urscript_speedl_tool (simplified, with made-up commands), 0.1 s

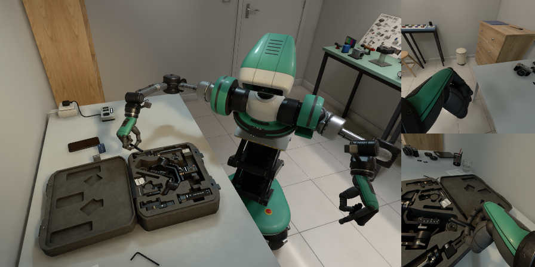R -270 744 913, 30 93 -21, -60 1 -80, 1, tips 18 35 106, 19 56 108, 6 45 63, -10 43 56, -22 41 51. L 418 634 474, -56 79 -24, -40 0 92, 0, tips 21 -44 80, 17 -48 124, 6 -44 74, -10 -41 66, -22 -39 59. Base. Camera 1615, 1 58 81, 100 -2 0

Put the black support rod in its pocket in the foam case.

right: speedl(in_tool([0.194, 0.103, 0.109, 0.27, 0.01, -0.63]), a=5)
right: rq_move(255)
right: set_thumb([0.000, 0.000, 0.000])
right: set_index([0.000, 0.000, 0.000])
right: set_middle([0.000, 0.000, 0.000])
right: set_ring([0.000, 0.000, 0.000])
right: set_little([0.000, 0.000, 0.000])
left: speedl(in_tool([0.000, 0.000, 0.000, 0.00, 0.00, 0.00]), a=5)
left: rq_move(255)
left: set_thumb([0.000, 0.000, 0.000])
left: set_index([0.000, 0.000, 0.000])
left: set_middle([0.000, 0.000, 0.000])
left: set_ring([0.000, 0.000, 0.000])
left: set_little([0.000, 0.000, 0.000])
set_base([0.000, 0.000, 0.00])
